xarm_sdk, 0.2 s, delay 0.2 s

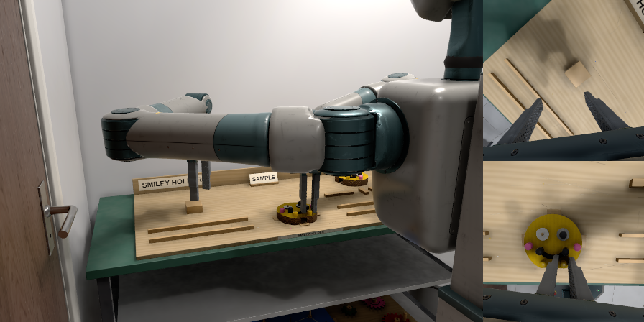R 459 81 872, 0 0 -100, -21 -98 0, 21. L 602 373 919, 0 0 -100, 82 -57 0, 90. Base. Camera -504 631 1334, 91 -32 -28, -34 -94 -1
right.set_servo_cartesian([458.8, 80.9, 872.1, 179.9, 0.2, -12.0])
right.set_gripper_position(136)
left.set_servo_cartesian([601.9, 372.8, 918.6, -179.9, -0.2, 55.4])
left.set_gripper_position(596)
base.move(0.0, 0.0, 0.0)

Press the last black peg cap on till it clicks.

right.set_servo_cartesian([472.9, 64.2, 924.0, 179.8, 0.2, -19.1])
left.set_servo_cartesian([602.2, 373.1, 918.2, -179.9, -0.2, 55.5])
base.move(-0.1, -0.2, 0.0)
